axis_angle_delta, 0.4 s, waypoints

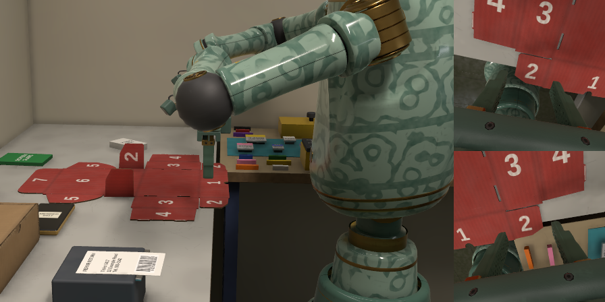R 408 -256 885, 0 7 -100, 12 -99 -7, 60. L 368 59 887, 1 -8 -100, 13 -99 8, 60. Base. Camera 205 1373 1260, 9 -96 -25, -99 -10 2

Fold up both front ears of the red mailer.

right position: -1.0 0.0 -0.2; rotation: 0.18 0.96 0.19 0.5
left position: -0.9 -0.1 -0.1; rotation: 0.08 0.98 -0.16 0.4
base: 0.0 0.0 0.0
